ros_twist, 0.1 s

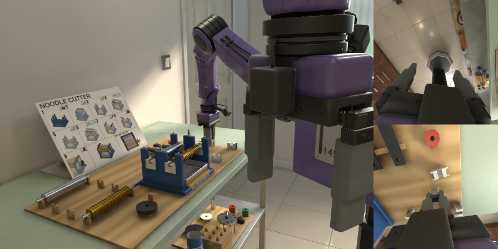R 39 -695 54, 0 0 -100, -85 -52 0, 19. L 461 157 318, 0 0 -100, 0 -100 0, 94. Base. Camera 673 350 456, -44 -86 -26, -89 46 -4

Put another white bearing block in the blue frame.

right_twist: {linear: {x: 0.160, y: 0.086, z: 0.114}, angular: {x: 0.00, y: 0.00, z: 0.00}}
right_gripper: {position: 0.000}
left_twist: {linear: {x: 0.000, y: 0.000, z: 0.000}, angular: {x: 0.00, y: 0.00, z: 0.00}}
left_gripper: {position: 0.094}
cmd_vel: {linear: {x: 0.000, y: 0.000}, angular: {z: 0.00}}
